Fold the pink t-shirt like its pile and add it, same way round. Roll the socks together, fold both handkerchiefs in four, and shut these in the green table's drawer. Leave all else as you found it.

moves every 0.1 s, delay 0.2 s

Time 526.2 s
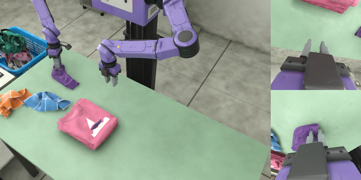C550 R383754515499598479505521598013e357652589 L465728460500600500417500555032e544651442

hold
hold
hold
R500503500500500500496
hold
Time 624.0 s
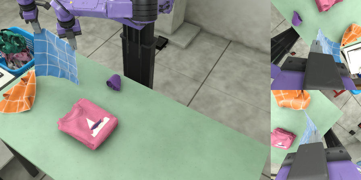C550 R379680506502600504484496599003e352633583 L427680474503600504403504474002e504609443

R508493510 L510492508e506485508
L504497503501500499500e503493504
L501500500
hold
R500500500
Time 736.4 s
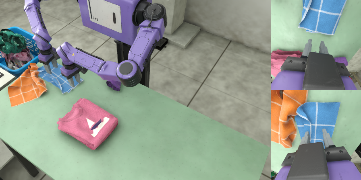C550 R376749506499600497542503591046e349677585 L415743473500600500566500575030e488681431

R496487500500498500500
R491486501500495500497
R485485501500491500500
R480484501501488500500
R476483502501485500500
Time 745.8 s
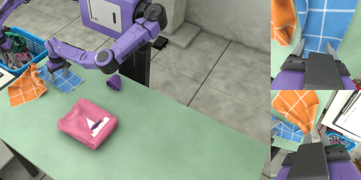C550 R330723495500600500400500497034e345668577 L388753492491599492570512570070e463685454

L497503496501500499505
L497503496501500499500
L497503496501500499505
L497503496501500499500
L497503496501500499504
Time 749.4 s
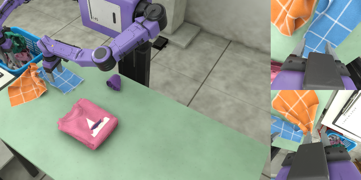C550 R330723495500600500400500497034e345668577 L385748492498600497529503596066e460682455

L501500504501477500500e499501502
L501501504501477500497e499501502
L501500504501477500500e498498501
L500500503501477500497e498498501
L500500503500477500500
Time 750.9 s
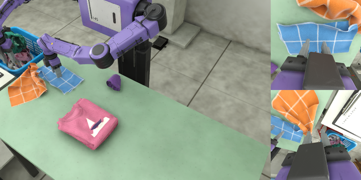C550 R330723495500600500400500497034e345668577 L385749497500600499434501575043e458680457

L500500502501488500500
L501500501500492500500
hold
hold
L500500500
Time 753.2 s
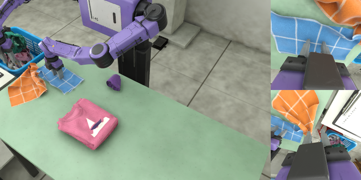C550 R330723495500600500400500497034e345668577 L385755499500600500421500562034e458682460

L500503499500500500495
hold
L501503499500500500494
hold
L500503499500500500494
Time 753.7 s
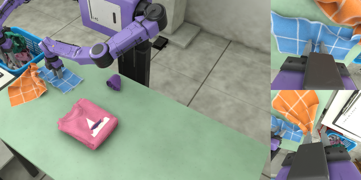C550 R330723495500600500400500497034e345668577 L385755499500600500421500562024e458682460

hold
L500503500500500500495
hold
L500503500500500500495
hold
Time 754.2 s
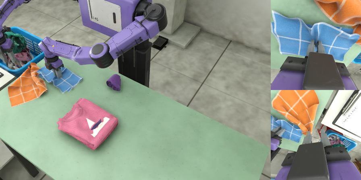C550 R330723495500600500400500497034e345668577 L385755499500600500421500562014e458682460

L500503500500500500497
hold
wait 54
L501499499
L501495499
L500491499
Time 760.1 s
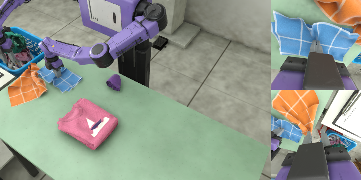C550 R330723495500600500400500497034e345668577 L385755499500600500421500562002e458682460

L500487500e500497497
L500485501e500496497
L500484500e500495497
L500486499
L500489500
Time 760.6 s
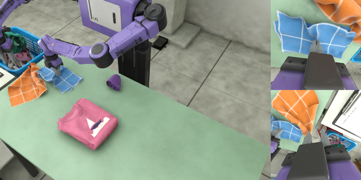C550 R330723495500600500400500497034e345668577 L385750499500600500421500562002e458680458

hold
hold
hold
hold
L500504500
L501509500
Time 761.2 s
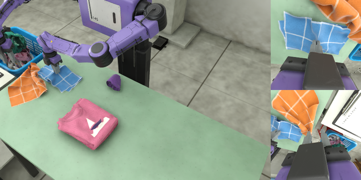C550 R330723495500600500400500497034e345668577 L385747499500600500421500562002e458679458

L501513500
L501515500
L500515500
L500515500e501510505
L500511500
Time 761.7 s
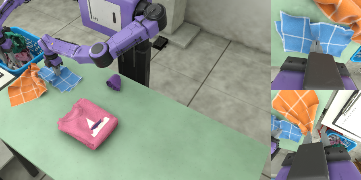C550 R330723495500600500400500497034e345668577 L385752499500600500421500562002e458681459

L500508500
L500504499
L500502500500500500506
hold
hold
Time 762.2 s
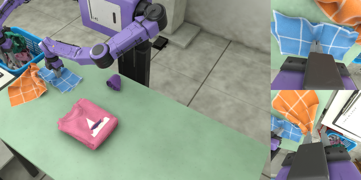C550 R330723495500600500400500497034e345668577 L385755499500600500421500562006e458683460

hold
L500502500500500500507
hold
L500502499500500500507
hold
L501503499500500500507
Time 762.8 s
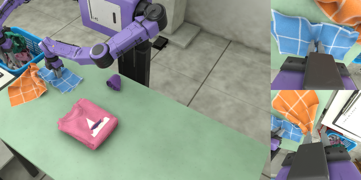C550 R330723495500600500400500497034e345668577 L385755499500600500421500562020e458683460

hold
L501502500500499500507
hold
L500503499500500500507
hold
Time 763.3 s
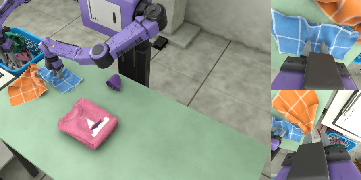C550 R330723495500600500400500497034e345668577 L385755499500600500421500561033e458683460

L501502499
L501500499
L500498499
L500496499
L500494500500500500510
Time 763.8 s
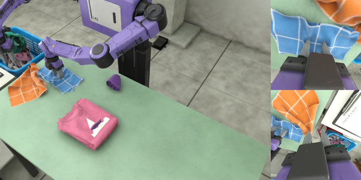C550 R330723495500600500400500497034e345668577 L385755499500600500421500562040e458682460

hold
hold
hold
L500500500500500500510
hold
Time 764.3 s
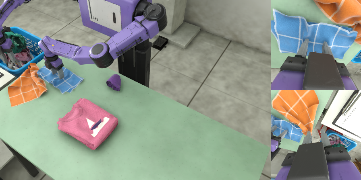C550 R330723495500600500400500497034e345668577 L385753498500600500421500562050e458681459

L501500500500500500510
hold
hold
L500500500
hold
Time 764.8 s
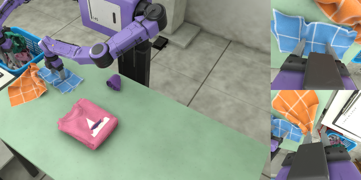C550 R330723495500600500400500497034e345668577 L385753498500600500421500562070e458681459

hold
L502500500500500500497
L503500499500500500495
L504500499
L503501499
L502502499
L501504500
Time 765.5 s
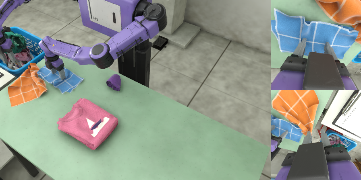C550 R330723495500600500400500497034e345668577 L386753498500600500421500562065e459681458

L501505500
L501506500
hold
L500504500
hold
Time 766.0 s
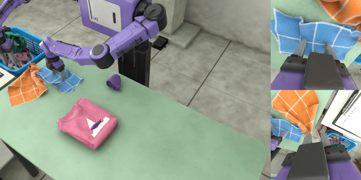C550 R330723495500600500400500497034e345668577 L387755498500600500421500562065e459682459

hold
L500504500501500501497
L500504500501500501497
hold
L500504500500500500500
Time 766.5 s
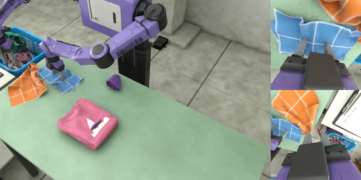C550 R330723495500600500400500497034e345668577 L387755498500600500421500562062e459682459

Le502505501
hold
hold
hold
hold
hold
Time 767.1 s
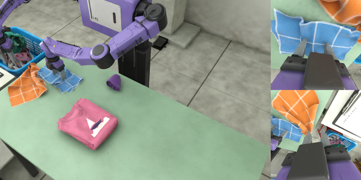C550 R330723495500600500400500497034e345668577 L387755498500600499421500562062e459683459

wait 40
L500504499501500500492
hold
hold
L500504500500500501500
L500504500500500501494
hold
hold
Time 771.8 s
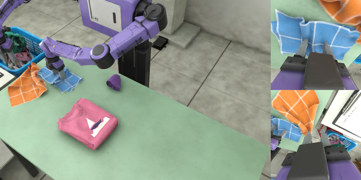C550 R330723495500600500400500497034e345668577 L387755498500600500421500562048e459683459

hold
L500504500501500500493
hold
hold
hold
L500504499500500501493
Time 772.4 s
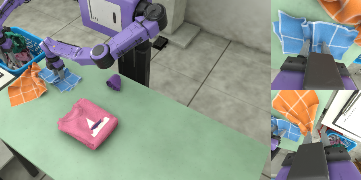C550 R330723495500600500400500497034e345668577 L387755498500600500421500562042e459683459

hold
hold
hold
L500504500501500500494
hold
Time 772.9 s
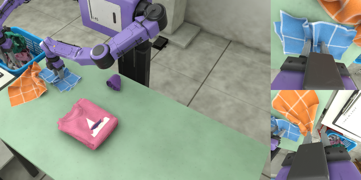C550 R330723495500600500400500497034e345668577 L387755498500600499421500562035e459682459

hold
hold
L499504500500500501493
hold
hold
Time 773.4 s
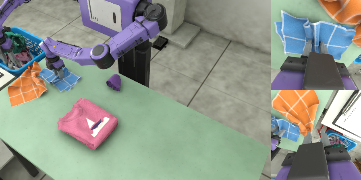C550 R330723495500600500400500497034e345668577 L387755498500600500421500562023e459682459

hold
L500504500501500500493
hold
hold
hold
L500504500500500501494
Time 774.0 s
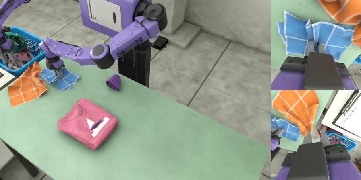C550 R330723495500600500400500497034e345668577 L387755498500600500421500562016e459682459

hold
hold
hold
L499504499500500500494
L499504499500500500494
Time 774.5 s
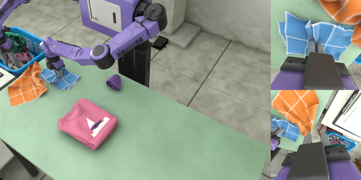C550 R330723495500600500400500497034e345668577 L387755498500600500421500562011e459682458

L500504499500500500504
hold
L500504499500500500495
hold
hold
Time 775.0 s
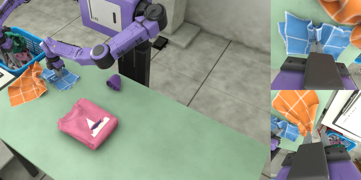C550 R330723495500600500400500497034e345668577 L387755498500600500421500562004e459682458

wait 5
L499499499
L499493500
L499486500
L499480501e500493496
L500478501
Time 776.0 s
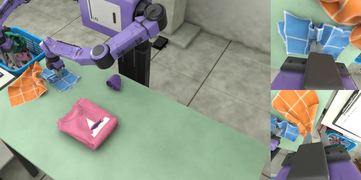C550 R330723495500600500400500497034e345668577 L386754498500600500421500562002e459681458

L500478500
L499479500
L499479500
L499478501e499491497
L500477501
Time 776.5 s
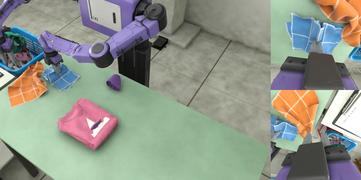C550 R330723495500600500400500497034e345668577 L386744498499600500421500562002e458676456

L500477501
L500477500
L499478500
L499479500e500492498
L499480500
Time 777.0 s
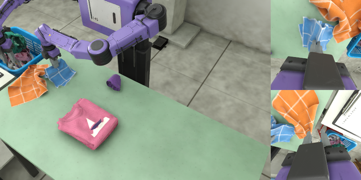C550 R330723495500600500400500497034e345668577 L386734499500600500421500562002e457671454

L500482501
L500484500
L500487500
hold
hold
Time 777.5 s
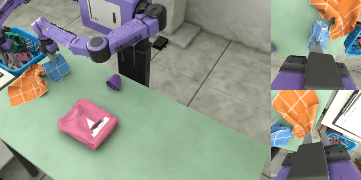C550 R330723495500600500400500497034e345668577 L386725499500600500421500562002e457667454

hold
hold
hold
hold
hold
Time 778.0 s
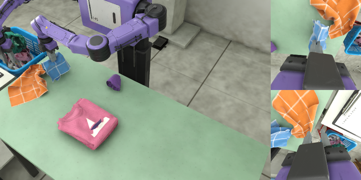C550 R330723495500600500400500497034e345668577 L385724499500600500421500562002e457667454

hold
hold
hold
hold
hold
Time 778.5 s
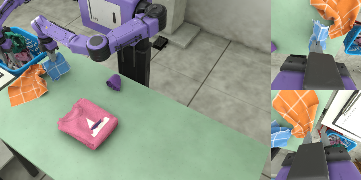C550 R330723495500600500400500497034e345668577 L385724499500600500421500562002e457667454

L503502499501499501500
L507505497502499503500
L511509494503498504500
L513511492504498505500e518514480
L515513491505498505500e520517480
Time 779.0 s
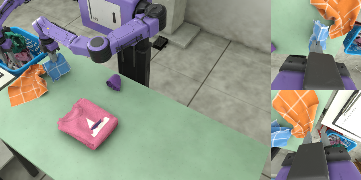C550 R330723495500600500400500497034e345668577 L387726498497600502421496561002e459668450

L515514492505498505500e523518480
L515513492504498505500e524516481
L515513492504499506500e524515482
L516513492504499506500e526515482
L516514491504499506500e528515483
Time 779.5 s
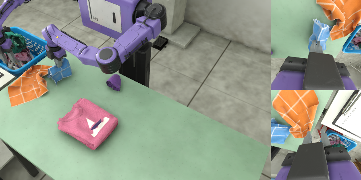C550 R330723495500600500400500497034e345668577 L394732494488599508420486558002e469675441

L517515491505498506500e530516484
L518515491505498506500e531515485
L518515491505498506500e533517487
L518515491504499507500
L518514491504499507500
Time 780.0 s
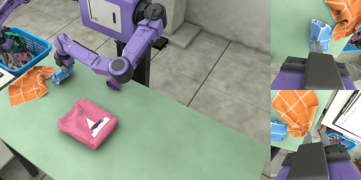C550 R330723495500600500400500497034e345668577 L401738490479597515420474554002e483682434

L517514492504499506500
L516513492504499505500
L514512493504499505500
L512510494503499505500e526511497
L510508495502499504500e522510499
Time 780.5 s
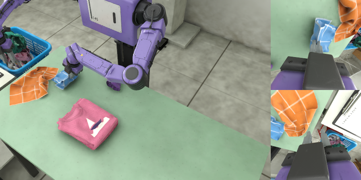C550 R330723495500600500400500497034e345668577 L409744486469593521422463551002e497688431

L507504497
hold
hold
hold
hold
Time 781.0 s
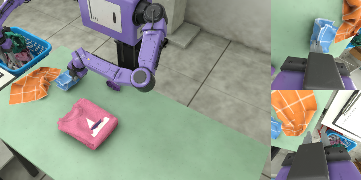C550 R330723495500600500400500497034e345668577 L412746485466591522423460550002e503690430

L503501499501499501500
L507502497
L511503495501499501500
L513503494
L515503494501499501500
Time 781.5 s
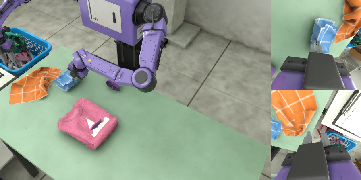C550 R330723495500600500400500497034e345668577 L413747484465591522423459549002e505690430

L516504494501498501500
L516504494e521502499
L517504494501499501500e521502500
L516504493e521502500
L516504493500499501500
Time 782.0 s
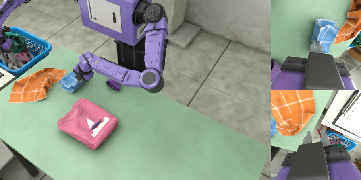C550 R330723495500600500400500497034e345668577 L420749481463590523423457547002e514691429

L515504494501499501500
L515504494
L514505494501500501500
L514505494501500502500
L514505494
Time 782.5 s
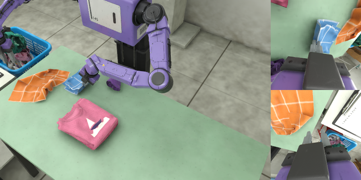C550 R330723495500600500400500497034e345668577 L427751478462589523423455546002e523690428

L513504495
L511504496501500501500
L509503496
L506502498
hold
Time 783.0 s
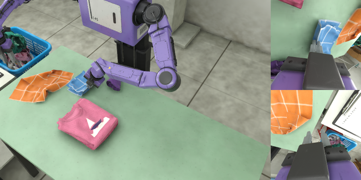C550 R330723495500600500400500497034e345668577 L433753476460588524424453545002e530689429

hold
hold
L500500499499500500510
L501499499499500499514
L503498498499500498500
L504498498499500497509
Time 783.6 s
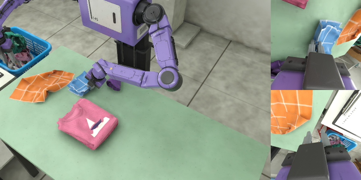C550 R330723495500600500400500497034e345668577 L433753476460589524424454546016e531688429

L504498497498500497500
L505498497498500497505
L505497497498500497500e500499499
L507497496498500496503e500499500
L508497494497500496500
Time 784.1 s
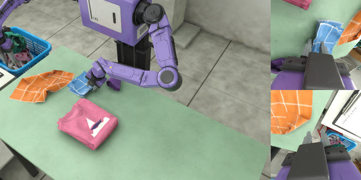C550 R330723495500600500400500497034e345668577 L435752474464591522422458547030e530687428

L510498493497500495503
L511498493497500495500
L511497493497500495503
L510497494497500495500
L507496495497500494500
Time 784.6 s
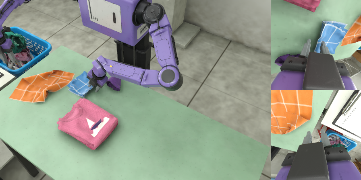C550 R330723495500600500400500497034e345668577 L440750471471594518419466548039e531685427

L503493497496500494500
L500490499496501493500
L497484500495501492500
L495479500495501491500e472490493
L492474500494501491500
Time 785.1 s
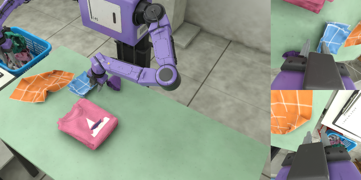C550 R330723495500600500400500497034e345668577 L441747470480597512417477551039e526682425

L491471500494501491500
L490469500494501491500
L490470501495502491500e465477496
L490473501496502492500
L491477501497501494500
